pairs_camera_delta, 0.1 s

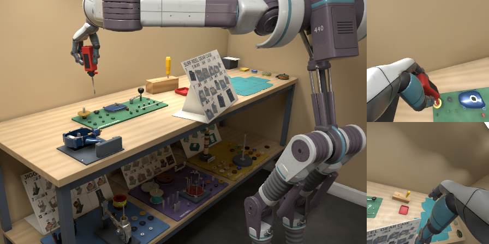R 164 -631 1654, -3 93 37, -43 -35 83, 119, tips 21 -14 152, 30 130 154, 6 130 155. L -413 -272 1512, 8 93 35, 94 5 -35, 36, tips 21 -29 153, 29 -85 154, 5 -86 154. Base. Camera 584, 3 -93 -37

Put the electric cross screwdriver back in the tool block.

R: position x=+1 y=+0 z=-1 rotation rx=+0.0 ry=+0.0 rz=+0.0 thumb thumb_x=+0 thumb_y=+0 thumb_z=+0 | L: position x=+0 y=-1 z=-1 rotation rx=+0.1 ry=+0.0 rz=+0.0 grip=-15 thumb thumb_x=+3 thumb_y=-34 thumb_z=-11 index index_x=+0 index_y=+23 index_z=-7 middle middle_x=+0 middle_y=+12 middle_z=-4 | base forward=+0 left=+0 turn_left=+0.0
